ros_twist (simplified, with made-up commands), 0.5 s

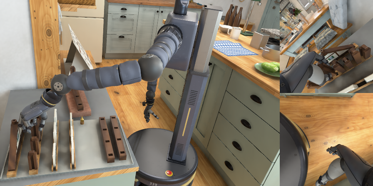R 121 -309 288, -65 17 -74, 69 -29 -67, 96, tips 15 -12 123, 21 106 124, 4 106 125, -13 107 122, -28 104 102. L 476 681 809, 0 0 -100, -88 -47 0, 20, tips 15 -29 124, 23 -64 126, 6 -65 125, -10 -41 59, -21 -40 53. Base. Camera -10 1325 1413, 14 -87 -48, -97 -22 12

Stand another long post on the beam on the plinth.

right_twist: {linear: {x: 0.000, y: 0.000, z: 0.000}, angular: {x: 0.00, y: 0.00, z: 0.00}}
right_gripper: {position: 0.096}
right_thumb: {thumb_x: 0.000, thumb_y: 0.000, thumb_z: 0.000}
right_index: {index_x: 0.000, index_y: 0.000, index_z: 0.000}
right_middle: {middle_x: 0.000, middle_y: 0.000, middle_z: 0.000}
right_ring: {ring_x: 0.000, ring_y: 0.000, ring_z: 0.000}
right_little: {little_x: 0.000, little_y: 0.000, little_z: 0.000}
left_twist: {linear: {x: 0.003, y: -0.039, z: 0.194}, angular: {x: 0.00, y: 0.00, z: 0.01}}
left_gripper: {position: 0.006}
left_thumb: {thumb_x: 0.000, thumb_y: 0.000, thumb_z: 0.000}
left_index: {index_x: 0.000, index_y: 0.000, index_z: 0.000}
left_middle: {middle_x: 0.000, middle_y: 0.000, middle_z: 0.000}
left_ring: {ring_x: 0.000, ring_y: -0.001, ring_z: -0.003}
left_little: {little_x: -0.001, little_y: -0.003, little_z: -0.002}
cmd_vel: {linear: {x: 0.000, y: 0.000}, angular: {z: 0.000}}
